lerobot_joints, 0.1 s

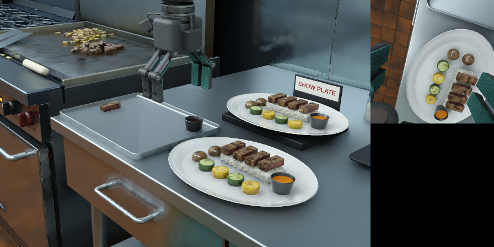R joints 124 40 23 92 -59 -50 -67, 788 -412 171, 1 0 -100, 100 5 1, 112. Torso joints 845. Camera 241 -1113 458, 58 72 -37, 78 -62 2
{"j1.pos": 124.1, "j2.pos": 40.1, "j3.pos": 23.2, "j4.pos": 92.4, "j5.pos": -59.3, "j6.pos": -50.0, "j7.pos": -66.9, "grip.pos": 100, "t1.pos": 844.8}

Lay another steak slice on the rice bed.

{"j1.pos": 126.9, "j2.pos": 40.8, "j3.pos": 21.5, "j4.pos": 96.6, "j5.pos": -60.0, "j6.pos": -49.4, "j7.pos": -65.0, "grip.pos": 100, "t1.pos": 844.8}
